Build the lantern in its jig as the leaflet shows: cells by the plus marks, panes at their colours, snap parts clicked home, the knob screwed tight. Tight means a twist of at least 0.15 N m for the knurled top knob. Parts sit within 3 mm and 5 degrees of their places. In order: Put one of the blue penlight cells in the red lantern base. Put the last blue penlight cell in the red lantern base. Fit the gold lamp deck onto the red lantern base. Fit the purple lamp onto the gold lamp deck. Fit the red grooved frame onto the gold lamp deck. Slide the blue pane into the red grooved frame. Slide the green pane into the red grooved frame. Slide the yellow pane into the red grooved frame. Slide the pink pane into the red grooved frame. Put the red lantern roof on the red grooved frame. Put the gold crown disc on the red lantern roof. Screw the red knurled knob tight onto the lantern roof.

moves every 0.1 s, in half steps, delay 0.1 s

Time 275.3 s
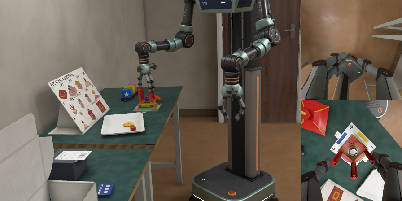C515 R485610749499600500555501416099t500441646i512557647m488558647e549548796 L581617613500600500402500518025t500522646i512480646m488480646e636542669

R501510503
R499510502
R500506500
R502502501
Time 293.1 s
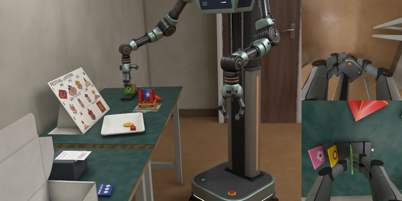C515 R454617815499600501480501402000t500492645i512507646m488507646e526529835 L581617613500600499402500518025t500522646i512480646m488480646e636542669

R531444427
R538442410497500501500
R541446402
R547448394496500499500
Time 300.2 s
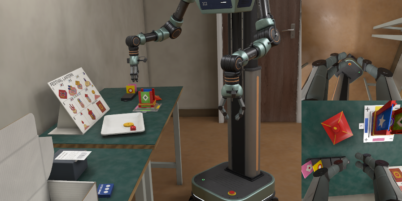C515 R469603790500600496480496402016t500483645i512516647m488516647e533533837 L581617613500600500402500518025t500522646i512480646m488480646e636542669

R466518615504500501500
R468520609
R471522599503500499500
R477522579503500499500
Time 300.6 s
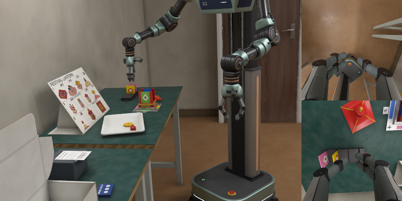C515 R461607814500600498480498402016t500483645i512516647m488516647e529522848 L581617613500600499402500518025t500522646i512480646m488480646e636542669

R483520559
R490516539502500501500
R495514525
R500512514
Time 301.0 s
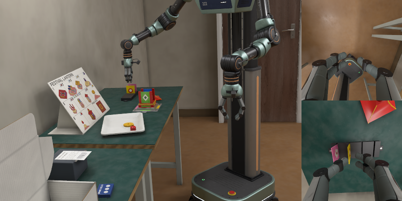C515 R457612828501600499480499402016t500483645i512516647m488516647e527521848 L581617613500600499402500518025t500522646i512480646m488480646e636542669

R500510507502500501500
R501504503
hold
hold
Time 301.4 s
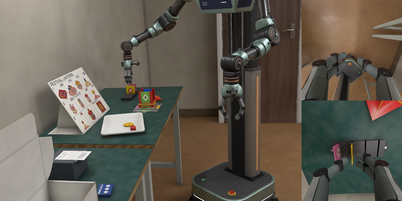C515 R456614830500600500480500402016t500483645i512516647m488516647e526522846 L581617613500600499402500518025t500522646i512480646m488480646e636542669

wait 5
R503496499
hold
R503498499
hold
R503500499
R503508499
R503520499
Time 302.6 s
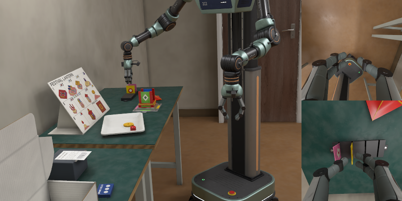C515 R457615830500600500480500402016t500483645i512516647m488516647e527522846 L581617613500600499402500518025t500522646i512480646m488480646e636542669

R503530499
R503534499t500504500i500496500m500496500
R503530499499500502500t500505500i500495500m500495500
R502522501i500495500m500495500
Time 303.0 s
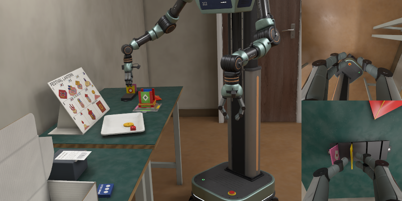C515 R457621830500600500480500402015t500483645i512516647m488516647e526526841 L581617613500600499402500518025t500522646i512480646m488480646e636542669

Rt500505500i500495500m500495500
Rt500505500i500495500m500495500
R502498501t500505500i500495500m500495500
Rt500505500i500495500m500495500
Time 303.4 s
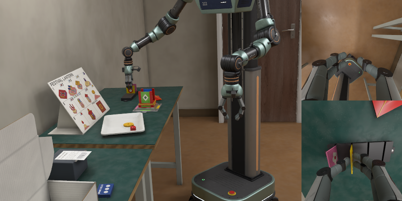C515 R457624830500600500480500402003t500490645i512510647m488510647e526527839 L581617613500600499402500518025t500522646i512480646m488480646e636542669

Rt500503499i500497499m500497499
Rt500508495i500493496m500493496
Rt500514492i500489494m500489494
Rt500515492i500489494m500489494
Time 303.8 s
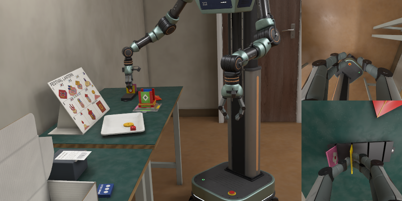C515 R457624830500600500480500402000t500491645i512507646m488507646e526527839 L581617613500600499402500518025t500522646i512480646m488480646e636542669

R503494499i500489495m500489495
R503480499
R503464499
R505456493500494500500
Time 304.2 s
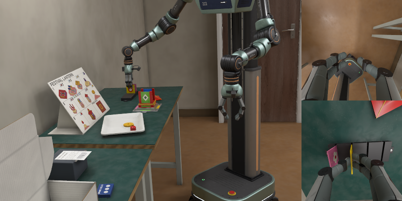C515 R457622829500600500480500402000t500492645i512507646m488507646e526527840 L581617613500600499402500518025t500522646i512480646m488480646e636542669

R511454484500486500500
R521452459498472499500
R531450434498460499500
R542448415497452501500
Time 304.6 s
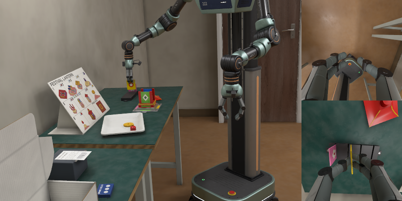C515 R460612823500600499495499400000t500492645i512507646m488507646e528522847 L581617613500600499402500518025t500522646i512480646m488480646e636542669

R546448405497448501500
R549454400498446499500
R549458398498444499500
R548458395497444498500
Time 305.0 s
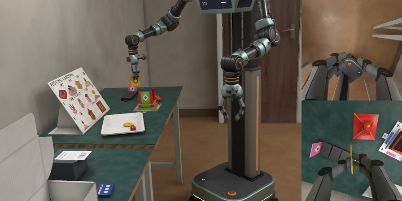C515 R469602802500600498534498406000t500492645i512507646m488507646e531523849 L581617613500600499402500518025t500522646i512480646m488480646e636542669

R548462395497444498500
R548466395498446499500
R551468394498446499500
R551472394499446497500
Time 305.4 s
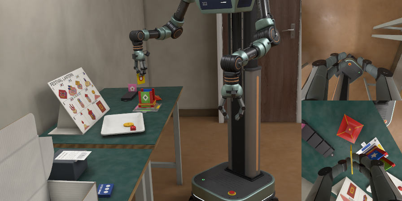C515 R479594780502600497569497427000t500492645i512507646m488507646e536534837 L581617613500600499402500518025t500522646i512480646m488480646e636542669

R551476392499444497500
R548482399499448497500
R546488405498450499500
R537498426498460499500
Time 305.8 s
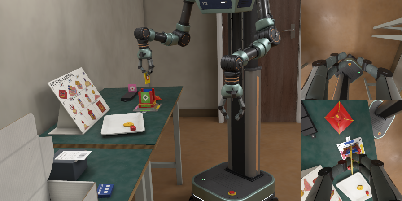C515 R489590757505600498591495460000t500492645i512507646m488507646e545546811 L581617613500600499402500518025t500522646i512480646m488480646e636542669

R530506443498470499500
R517512468500482500500
R506520487500490500500
R501518498
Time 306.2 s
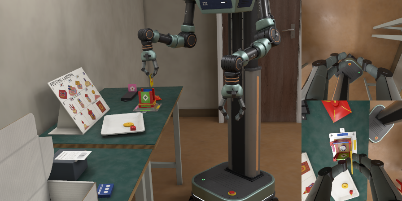C515 R494592746506600499597494478000t500492645i512507646m488507646e553549795 L581617613500600500402500518025t500522646i512480646m488480646e636542669

R501514503
hold
hold
R502498501
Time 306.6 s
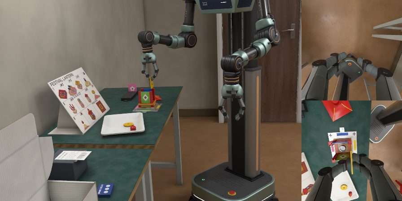C515 R494594746506600499598494479000t500492645i512507646m488507646e553549794 L581617613500600500402500518025t500522646i512480646m488480646e636542669

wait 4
R501500503
R499500504
hold
hold
hold
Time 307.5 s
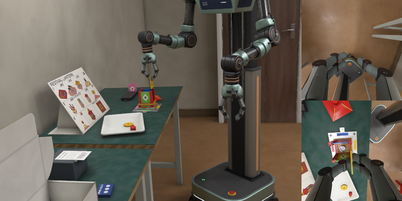C515 R494595746506600499598494479000t500492645i512507646m488507646e553549795 L581617613500600500402500518025t500522646i512480646m488480646e636542669

R502500501502498501500
R503506502502498504500
R502508504502498508500
R502510504
R501508503502500504500
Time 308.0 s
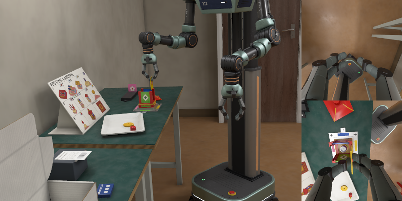C515 R494596746503600500598497480000t500492645i512507646m488507646e555549794 L581617613500600500402500518025t500522646i512480646m488480646e636542669

R501510503
R502510501
R502510501
hold
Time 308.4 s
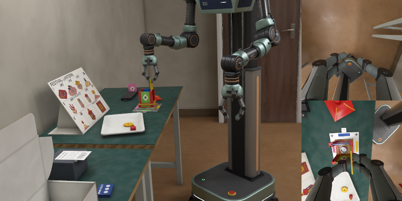C515 R494598746501600501598499480000t500492645i512507646m488507646e556549794 L581617613500600500402500518025t500522646i512480646m488480646e636542669

hold
R501500503
R501516503
R501532503
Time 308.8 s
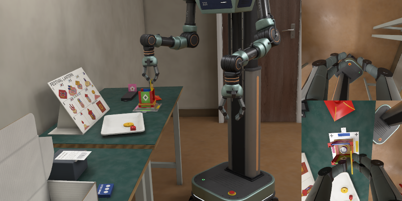C515 R494599746501600501598499480000t500492645i512507646m488507646e557549794 L581617613500600500402500518025t500522646i512480646m488480646e636542669

R502548504
R501556503
R501552503
R501540503t500511495i500492497m500492497
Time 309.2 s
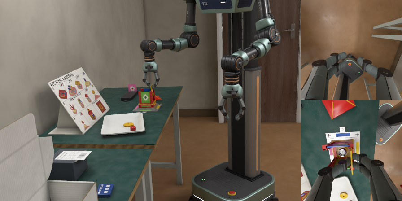C515 R494609746501600501598499480000t500492645i512507646m488507646e557549794 L581617613500600500402500518025t500522646i512480646m488480646e636542669

R501522506t500504498i500497499m500497499
Rt500499500i500501500m500501500
R501500503t500498500i500502500m500502500
Rt500497500i500503500m500503500
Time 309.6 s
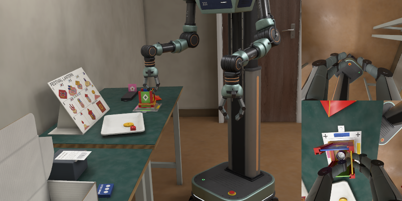C515 R494615747501600501598499480000t500491645i512508647m488508646e557549794 L581617613500600500402500518025t500522646i512480646m488480646e636542669

Rt500496500i500504500m500504500
Rt500494500i500506500m500506500
hold
hold
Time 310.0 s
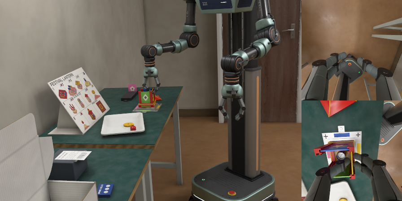C515 R494615747501600501598499480008t500487645i512512647m488512646e557549794 L581617613500600500402500518025t500522646i512480646m488480646e636542669

hold
hold
hold
R501480503
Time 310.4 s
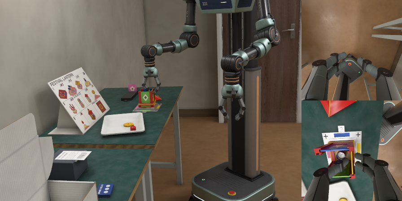C515 R494615747501600501598499480014t500484645i512515647m488515647e557549794 L581617613500600500402500518025t500522646i512480646m488480646e636542669

R501462503t500499501i500501500m500501500
R499456509498504499500
R496460519498510499500
R485466546500522500500
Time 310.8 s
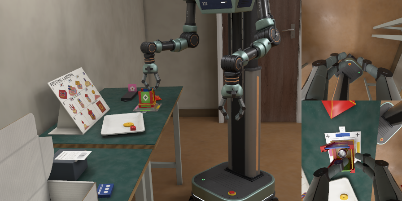C515 R494609747502600501598499479016t500483646i512516647m488516647e557549795 L581617613500600500402500518025t500522646i512480646m488480646e636542669

R474474572500534500500
R463482599500546500500
R457488614500552500500
R455492622499554502500
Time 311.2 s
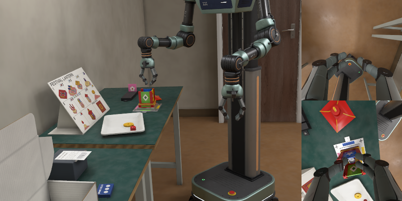C515 R489603761501600500590499457016t500483646i512516647m488516647e551547810 L581617613500600500402500518025t500522646i512480646m488480646e636542669

R455496622499556502500
R457500621500556500500
R457504619500554500500
R458506617499554502500
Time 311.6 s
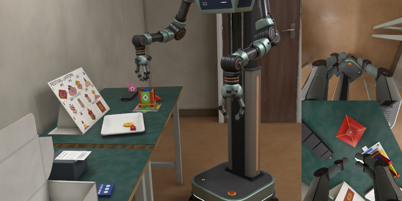C515 R479602787501600500565499424016t500483646i512516647m488516647e540535838 L581617613500600500402500518025t500522646i512480646m488480646e636542669

R458508617499554502500
R458512617500554500500
R457516619500556500500
R459520615502554501500
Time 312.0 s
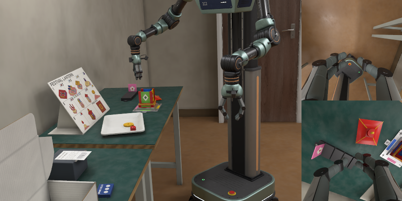C515 R470605812500600499531499405016t500483646i512516647m488516647e532518854 L581617613500600500402500518025t500522646i512480646m488480646e636542669

R463522606502548501500
R470524589502540501500
R477520565501532503500
R488518542502522501500
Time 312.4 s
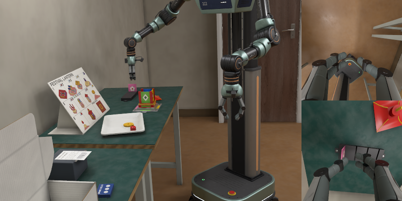C515 R462610835500600500495500400016t500483646i512516647m488516647e529513856 L581617613500600499402500518025t500522646i512480646m488480646e636542669

R493514527500514500500
R497512515500510500500
R499510509502506501500
R502504504502504501500
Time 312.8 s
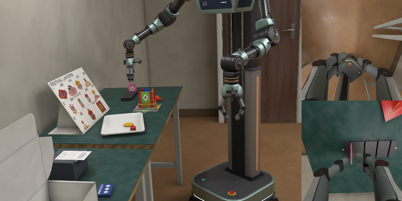C515 R459614842500600499482499402016t500483646i512516647m488516647e528515853 L581617613500600499402500518025t500522646i512480646m488480646e636542669

R502500501
hold
R503498499
hold
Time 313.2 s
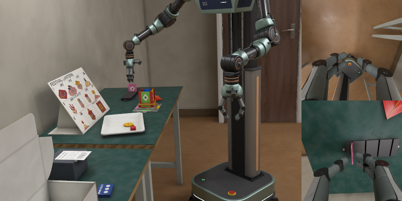C515 R459615842500600500480500402016t500483646i512516647m488516647e528516852 L581617613500600499402500518025t500522646i512480646m488480646e636542669

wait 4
R503496499
hold
hold
hold
R503508499
R503522499
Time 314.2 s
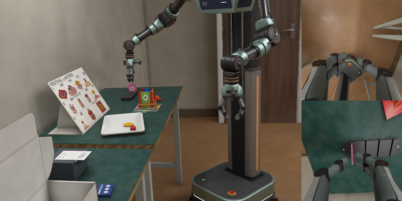C515 R459614842500600500480500402016t500483646i512516647m488516647e528516853 L581617613500600499402500518025t500522646i512480646m488480646e636542669

R501532498
R501534498t500505500i500496500m500496500
R503530499500500500500t500506500i500495500m500495500
R503520499t500506500i500495500m500495500
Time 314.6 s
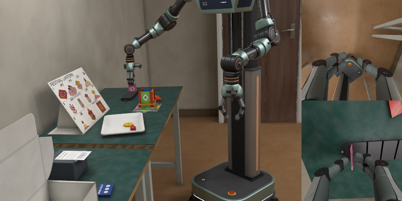C515 R459622842500600500480500402013t500485646i512515647m488515647e527521847 L581617613500600499402500518025t500522646i512480646m488480646e636542669

R503510499t500506500i500495500m500495500
Rt500506500i500495500m500495500
Rt500505500i500495500m500495500
R502496501t500501500i500494500m500495500
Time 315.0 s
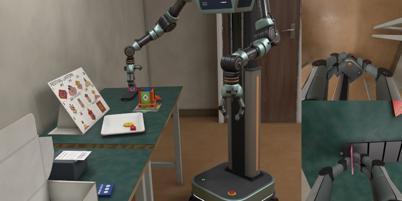C515 R459624842500600500480500402001t500492646i512510647m488510647e527523845 L581617613500600499402500518025t500522646i512480646m488480646e636542669

Rt500507497i500495498m500496498
Rt500513493i500492495m500492495
Rt500518490i500489494m500489494
hold
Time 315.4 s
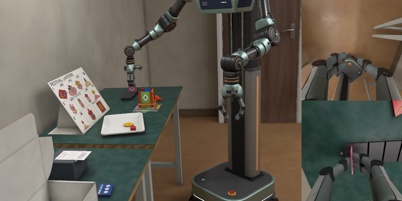C515 R459624842500600500480500402000t500493646i512508647m488508646e527523845 L581617613500600499402500518025t500522646i512480646m488480646e636542669

R502494501i500488495m500488495
R502480501
R503464499500498500500
R504456491500492500500
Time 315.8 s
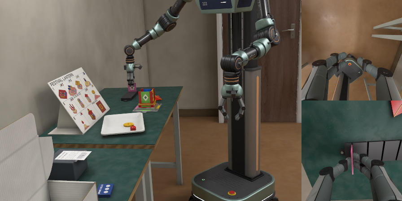C515 R459621842500600500480500402000t500493645i512508646m488508646e527522846 L581617613500600499402500518025t500522646i512480646m488480646e636542669

R508454478500486500500
R513452453498474499500
R517450427497460501500
R522448406497450501500
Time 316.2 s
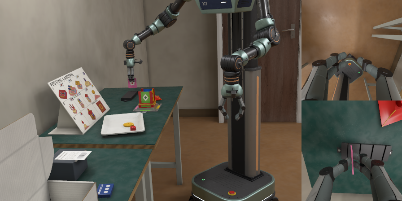C515 R461612835500600500495500400000t500494645i512508646m488508646e528516853 L581617613500600499402500518025t500522646i512480646m488480646e636542669

R525448393498446499500
R526452389498446499500
R524456385497446498500
R524460388497446498500
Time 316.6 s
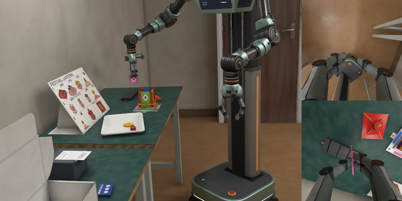C515 R465602812500600498534498406000t500494645i512508646m488508646e529517853 L581617613500600499402500518025t500522646i512480646m488480646e636542669

R524462388497446498500
R525466386498446499500
R525470383498444499500
R526472382498444499500
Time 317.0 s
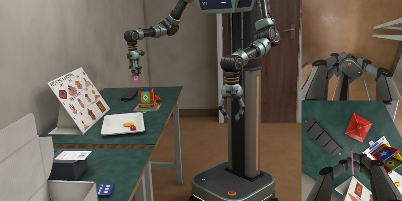C515 R470594787503600497569496427000t500494645i512508646m488508646e531529840 L581617613500600499402500518025t500522646i512480646m488480646e636542669

R526476382498446499500
R526482389499450497500t500515493i500487494
R524488395499452497500
R520496414498460499500
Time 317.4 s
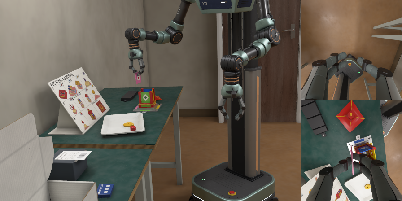C515 R475590762505600498591494460000t500493645i512508646m488508646e534542815 L581617613500600499402500518025t500522646i512480646m488480646e636542669

R515504440500470500500
R508514467500480500500
R505518486498490499500
R501518498497496501500
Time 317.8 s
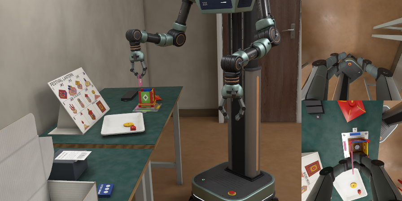C515 R477592750506600499597494479000t500494645i512508646m488508646e537545798 L581617613500600500402500518025t500522646i512480646m488480646e636542669

R502514501
R502506501500500500500
hold
hold
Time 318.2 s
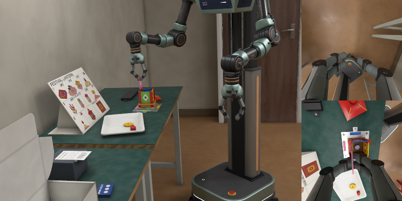C515 R477594750506600499598494480000t500494645i512508646m488508646e538545797 L581617613500600499402500518025t500522646i512480646m488480646e636542669

hold
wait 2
R501500503
R499500504
hold
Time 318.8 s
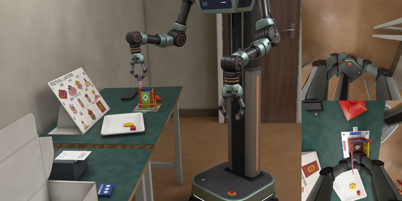C515 R477594750506600499598494480000t500494645i512508646m488508646e537545797 L581617613500600500402500518025t500522646i512480646m488480646e636542669

hold
hold
R503500502502500501500
R502504504501500503500
R501508503502500504500
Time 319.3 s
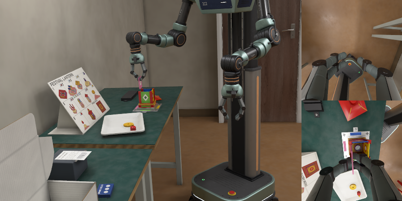C515 R477595750506600499598494480000t500494645i512508646m488508646e537545797 L581617613500600500402500518025t500522646i512480646m488480646e636542669

R499510504502500504500
R501510503
R501510503
R502510501
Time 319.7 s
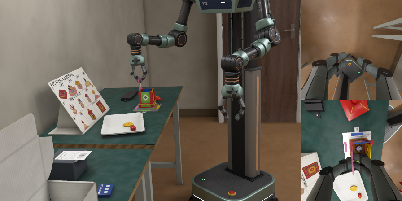C515 R477597750504600500598496480000t500494645i512508646m488508646e539545797 L581617613500600500402500518025t500522646i512480646m488480646e636542669

R502510501
hold
R502502504
hold
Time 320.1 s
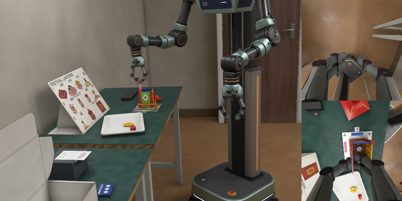C515 R477599750504600500598496480000t500494645i512508646m488508646e539545797 L581617613500600500402500518025t500522646i512480646m488480646e636542669

hold
R501516503
R501534503
R501550503
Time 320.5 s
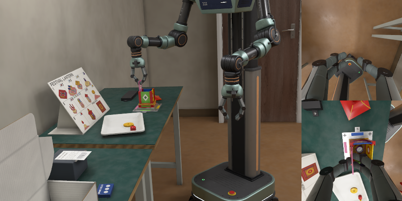C515 R477602750504600500598496480000t500494645i512508646m488508646e539546797 L581617613500600500402500518025t500522646i512480646m488480646e636542669

R499556502
R500550500
R502540501t500511495i500490496m500490496
R501522503t500504499i500496499m500497499
